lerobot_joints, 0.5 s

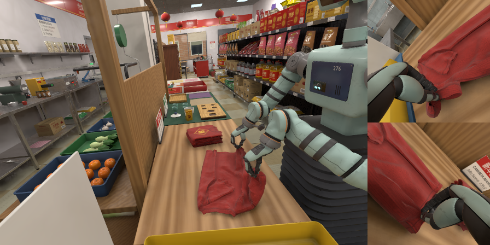R joints 30 20 -45 115 52 -132 116, 406 -78 873, -9 2 -100, 97 -24 -10, 0, tips 14 38 102, 17 48 105, 4 45 103. L joints 32 39 -35 121 65 -120 97, 436 176 916, -11 3 -99, -99 -7 11, 0, tips 13 -32 106, 17 -44 106, 4 -42 107. Torso joints 297. Base. Camera 664 670 1333, 0 -93 -37, -99 4 -10
{"right_j1.pos": 29.8, "right_j2.pos": 19.7, "right_j3.pos": -44.6, "right_j4.pos": 115.0, "right_j5.pos": 51.7, "right_j6.pos": -132.4, "right_j7.pos": 116.0, "right_grip.pos": 0, "right_thumb_x.pos": 13.7, "right_thumb_y.pos": 37.9, "right_thumb_z.pos": 102.1, "right_index_x.pos": 17.4, "right_index_y.pos": 47.6, "right_index_z.pos": 104.7, "right_middle_x.pos": 3.6, "right_middle_y.pos": 44.5, "right_middle_z.pos": 103.5, "left_j1.pos": 31.7, "left_j2.pos": 38.8, "left_j3.pos": -34.8, "left_j4.pos": 121.0, "left_j5.pos": 64.7, "left_j6.pos": -120.5, "left_j7.pos": 96.6, "left_grip.pos": 0, "left_thumb_x.pos": 12.7, "left_thumb_y.pos": -32.1, "left_thumb_z.pos": 105.9, "left_index_x.pos": 16.9, "left_index_y.pos": -44.1, "left_index_z.pos": 106.0, "left_middle_x.pos": 4.4, "left_middle_y.pos": -42.1, "left_middle_z.pos": 106.6, "t1.pos": 296.9, "forward.pos": 0.0, "left.pos": 0.0, "turn_left.pos": 0.0}

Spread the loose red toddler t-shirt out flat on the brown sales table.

{"right_j1.pos": 32.1, "right_j2.pos": 19.9, "right_j3.pos": -41.1, "right_j4.pos": 112.5, "right_j5.pos": 57.4, "right_j6.pos": -133.5, "right_j7.pos": 114.5, "right_grip.pos": 0, "right_thumb_x.pos": 15.0, "right_thumb_y.pos": 49.4, "right_thumb_z.pos": 97.0, "right_index_x.pos": 17.3, "right_index_y.pos": 38.2, "right_index_z.pos": 101.3, "right_middle_x.pos": 3.9, "right_middle_y.pos": 42.5, "right_middle_z.pos": 102.8, "left_j1.pos": 37.5, "left_j2.pos": 39.4, "left_j3.pos": -33.0, "left_j4.pos": 112.6, "left_j5.pos": 72.1, "left_j6.pos": -112.7, "left_j7.pos": 79.0, "left_grip.pos": 0, "left_thumb_x.pos": 15.3, "left_thumb_y.pos": -57.0, "left_thumb_z.pos": 95.9, "left_index_x.pos": 16.3, "left_index_y.pos": -29.5, "left_index_z.pos": 99.8, "left_middle_x.pos": 4.2, "left_middle_y.pos": -32.9, "left_middle_z.pos": 101.5, "t1.pos": 297.2, "forward.pos": 0.0, "left.pos": -0.1, "turn_left.pos": 0.0}
